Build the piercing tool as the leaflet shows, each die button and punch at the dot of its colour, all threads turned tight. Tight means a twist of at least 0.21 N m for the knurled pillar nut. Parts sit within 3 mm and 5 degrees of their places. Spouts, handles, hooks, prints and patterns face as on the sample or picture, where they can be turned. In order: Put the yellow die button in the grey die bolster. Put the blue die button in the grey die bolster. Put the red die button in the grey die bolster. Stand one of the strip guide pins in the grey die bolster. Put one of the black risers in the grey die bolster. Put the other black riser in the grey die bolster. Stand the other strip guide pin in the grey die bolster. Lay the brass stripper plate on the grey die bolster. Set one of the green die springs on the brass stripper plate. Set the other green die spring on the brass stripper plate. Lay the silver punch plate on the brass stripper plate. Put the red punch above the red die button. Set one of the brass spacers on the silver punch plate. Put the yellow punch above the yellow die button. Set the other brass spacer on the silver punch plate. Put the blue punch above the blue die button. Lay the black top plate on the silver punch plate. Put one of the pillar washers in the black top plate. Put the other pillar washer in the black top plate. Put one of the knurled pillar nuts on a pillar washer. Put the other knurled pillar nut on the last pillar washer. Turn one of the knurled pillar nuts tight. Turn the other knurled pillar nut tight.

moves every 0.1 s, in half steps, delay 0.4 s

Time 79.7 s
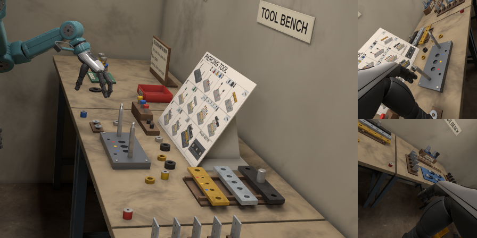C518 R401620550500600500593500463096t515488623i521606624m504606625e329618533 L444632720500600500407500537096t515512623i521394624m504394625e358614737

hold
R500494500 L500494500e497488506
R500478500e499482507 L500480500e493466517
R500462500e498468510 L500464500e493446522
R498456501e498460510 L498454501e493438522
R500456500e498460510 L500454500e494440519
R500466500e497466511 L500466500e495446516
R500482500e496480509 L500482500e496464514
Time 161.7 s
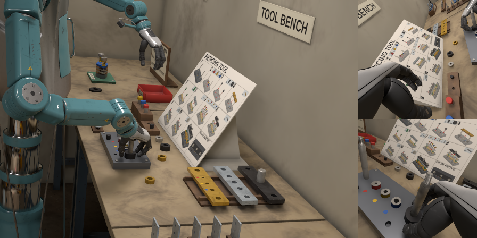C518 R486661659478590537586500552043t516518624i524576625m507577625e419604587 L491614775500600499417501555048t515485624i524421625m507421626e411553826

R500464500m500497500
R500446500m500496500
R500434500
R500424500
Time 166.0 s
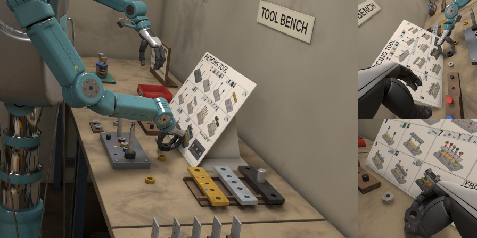C518 R514668701476588540586500552030t516523624i524568625m507568625e449607630 L491614775500600499417501555048t515485624i524421625m507421626e411553826

R451410506500472500500t500511498i500495499 L522570434502526499500t500497500e563542469
R445410507501472502500t501513497m499493498 L521574432500526500500t500496500e563542465
R439412509501470502500i499494499 L520576435500526500500t500498500i500502500m500502499
R433416511501470502500 L519576438500528500500t501494499i499504499m499504499
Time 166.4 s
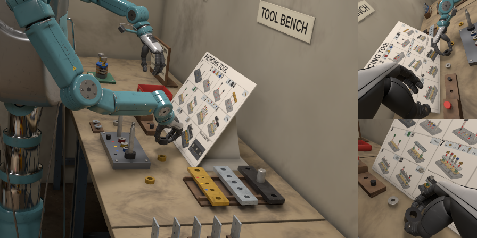C518 R510659702474588539583500556030t516523624i524568625m507568625e448607625 L493620769500600499421500561033t515479624i524430625m507431626e416557824

R427422512501470502500 L517574443500526500500t500499500i500501500m500501500
R422432510501470502500 L515568451500522500500i500499500m500499500
R416452513500474500500 L511554465500514500500
R418474512500478500500 L506538477499506498500
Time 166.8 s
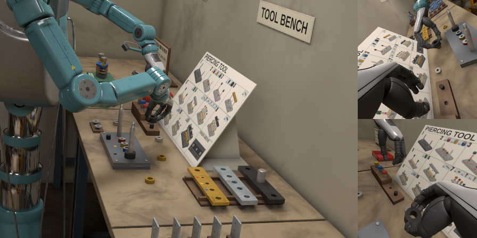C518 R498641703466589532569500572029t515523624i524568625m506568625e448605618 L497636755500600500434500575028t515475624i524432625m507432625e429567817

R438500508501486502500 L503518489
R466518504
R488516502
hold
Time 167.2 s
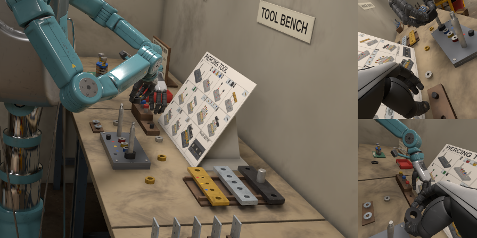C518 R482627705461589525553500585029t515523624i524567625m506568625e449604615 L501651745499600500447500585026t515474624i524433625m507433625e438576808

hold
R503512501 L495514496
R503526501 L491528491
R500536500 L490536490
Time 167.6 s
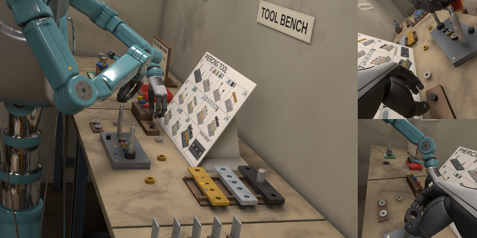C518 R473629705459588523548500588029t515523624i524567625m506568625e446606614 L501653744500600500448500585026t515474624i524433625m507432625e439577806

R500542500 L493536490t500498500i500502500m500502500
R500556500 L494532494t500496500i500505500m500504500
R500566500 L497524499t500496500m500504500
R500574500 L498514501t500496500i500505500m500504500
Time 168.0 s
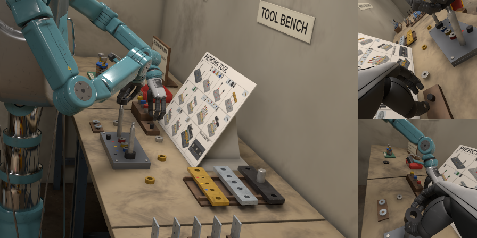C518 R473632706459588522548500588029t515523624i524567625m506568625e445606614 L500656743500600500448500585026t515474624i524433625m507432625e439579805

R500578500 Lt500496500i500505500m500504500
R500568500 Li500505500m500504500
R500552500 Lt500496500i500505500m500505500
R500538500 Lt500496500i500505500m500505500
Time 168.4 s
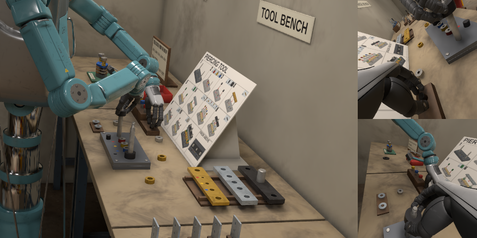C518 R473643706459588523548500588029t516523624i524567625m506568625e442609615 L499662742500600500448500585020t515471624i524437625m507436625e439582803

R500528500 Lt500501500i500506500m499500500
R500516500 Lt500496499i499502499m500501499
Lt500490497i499503498m500504498
hold
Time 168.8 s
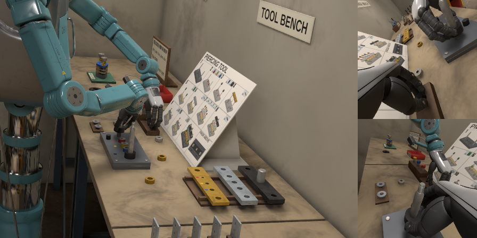C518 R473658706459588523548500588029t516523624i524567625m506568625e439611617 L499663741500600500448500585011t516467624i524442626m507440625e439583803

Lt501491497
Rt501510498i499496499m500495499 L502498499i499505499m499505498
Rt500504500i500499500m500498500 L502486499t501491498m499506498
Rt500499500i500501500m500501500 L496474500
